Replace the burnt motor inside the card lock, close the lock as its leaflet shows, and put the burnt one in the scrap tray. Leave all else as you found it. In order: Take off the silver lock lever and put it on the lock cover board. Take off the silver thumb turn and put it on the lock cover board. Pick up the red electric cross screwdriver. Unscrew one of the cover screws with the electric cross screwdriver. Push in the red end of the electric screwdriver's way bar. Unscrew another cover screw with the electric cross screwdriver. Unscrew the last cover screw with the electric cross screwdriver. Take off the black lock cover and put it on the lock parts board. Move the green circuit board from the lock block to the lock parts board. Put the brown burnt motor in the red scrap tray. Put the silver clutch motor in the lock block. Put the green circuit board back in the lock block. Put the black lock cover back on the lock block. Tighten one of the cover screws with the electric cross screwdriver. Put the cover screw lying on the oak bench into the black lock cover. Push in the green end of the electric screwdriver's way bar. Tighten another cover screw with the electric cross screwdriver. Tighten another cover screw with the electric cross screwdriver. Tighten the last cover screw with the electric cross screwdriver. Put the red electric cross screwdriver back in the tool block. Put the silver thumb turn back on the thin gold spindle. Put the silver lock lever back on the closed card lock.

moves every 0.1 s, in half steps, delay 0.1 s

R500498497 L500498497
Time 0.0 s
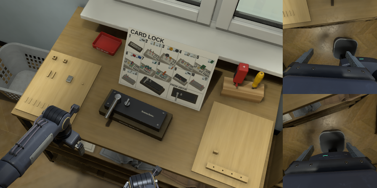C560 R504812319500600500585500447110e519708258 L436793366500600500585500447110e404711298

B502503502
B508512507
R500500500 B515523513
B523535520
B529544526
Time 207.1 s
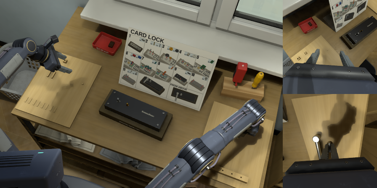C560 R606829392500600500593500463008e548754343 L423797460552582523541500409068e366731374

R406470528
R393468532
R391468534
R389468534
R389472534
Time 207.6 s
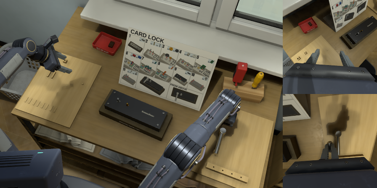C560 R581821400500600500593500463008e535740341 L423797460552582523541500409068e366731374

R389478534e445472505
R389484534500502500500
R389488534
R389492534500502500500
R387496535
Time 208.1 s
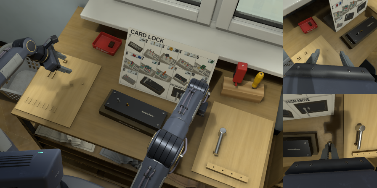C560 R552817409501600501592499462008e521732341 L423797460552582523541500409068e366732374

R390498532499502501500
R389498534
R390498532501502501500
R389498534501502501500
R387498535501504501500
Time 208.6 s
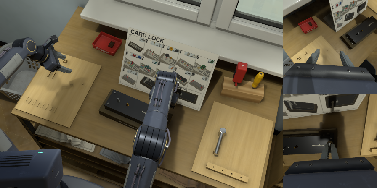C560 R523817417500600500592500460008e510731345 L423797460552582523541500409068e366731374

R389498534
R389500534500502500500
R391500534500502500500
R404506529
R421512523501502501500
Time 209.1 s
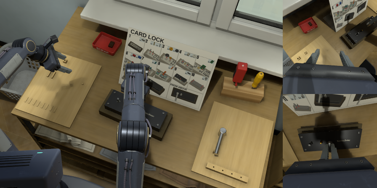C560 R492817427501600500591499458008e494734352 L423797460552582523541500409068e366731374

R455518512
R486520503
hold
R503504497
hold
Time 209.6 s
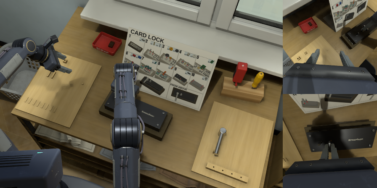C560 R487821429500600500590500457008e491736354 L423797460552582523541500409068e366731374

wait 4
R503498497
hold
R503498497
hold
hold
R506504497
R508508497
R507510496
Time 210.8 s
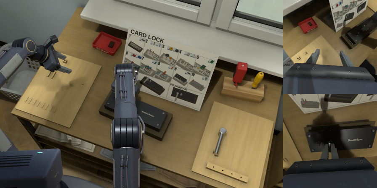C560 R487822429500600500591500457008e492736354 L423797460552582523541500409068e366731374

R504508496
R503506497
R501504499
hold
R500500497
